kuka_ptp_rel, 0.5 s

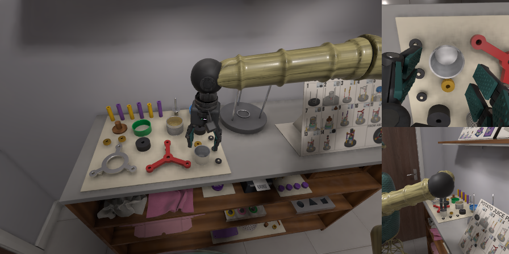R joints 118 41 75 127 -71 -80 95, 542 -67 103, 0 0 -100, 22 98 0, 72. Torso joints 510. Base. Head -3 41. Camera 134 -5 526, 75 -4 -66, -5 -100 0

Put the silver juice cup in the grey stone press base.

PTP_REL {A1 -2.71, A2 -0.60, A3 -2.67, A4 1.40, A5 -4.52, A6 2.99, A7 1.81}
